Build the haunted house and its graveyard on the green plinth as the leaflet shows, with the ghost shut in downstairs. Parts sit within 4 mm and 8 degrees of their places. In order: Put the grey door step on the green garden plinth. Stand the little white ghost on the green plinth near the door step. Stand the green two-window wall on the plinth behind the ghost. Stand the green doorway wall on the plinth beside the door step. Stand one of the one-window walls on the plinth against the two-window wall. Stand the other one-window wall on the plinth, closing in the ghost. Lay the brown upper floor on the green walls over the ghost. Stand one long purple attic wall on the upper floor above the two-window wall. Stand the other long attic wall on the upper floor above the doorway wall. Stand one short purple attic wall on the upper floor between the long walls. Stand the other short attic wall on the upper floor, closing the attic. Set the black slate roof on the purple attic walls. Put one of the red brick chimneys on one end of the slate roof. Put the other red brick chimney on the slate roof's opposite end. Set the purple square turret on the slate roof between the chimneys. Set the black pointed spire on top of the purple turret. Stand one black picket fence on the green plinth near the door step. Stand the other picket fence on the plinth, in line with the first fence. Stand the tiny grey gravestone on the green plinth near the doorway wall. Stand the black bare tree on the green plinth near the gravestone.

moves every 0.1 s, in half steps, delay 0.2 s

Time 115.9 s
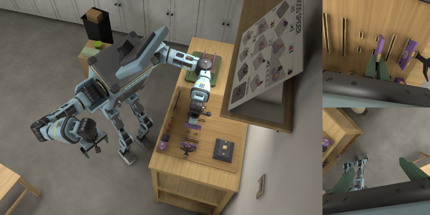C556 R414818404501600500428501431110e348798424 L548881478500600499472500404006e565828551

L529472606
L529472606
L530472604
L530472604
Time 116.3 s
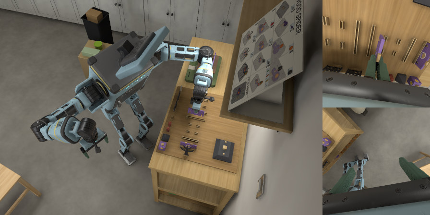C556 R414818404501600500428501431110e348798424 L555874500500600499472499404006e569824574

L530474604
L531472603
L529472601
L528472603
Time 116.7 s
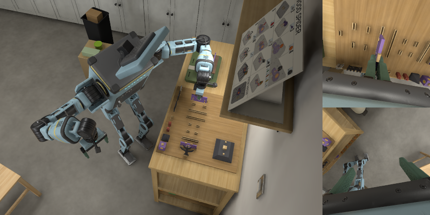C556 R414818404501600500428501431110e348798424 L561868523500600499472499404006e567821598

L528474603
L531472603
L531472603
L531472603
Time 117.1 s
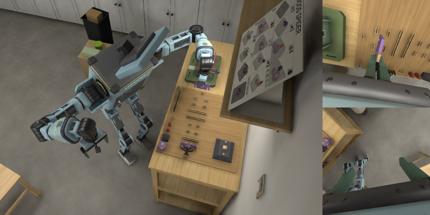C556 R414818404501600500428501431110e348798424 L567862546500600499471499404006e558818620

L531472603
L531472603501500498500e440502560
L531472603
L531474603
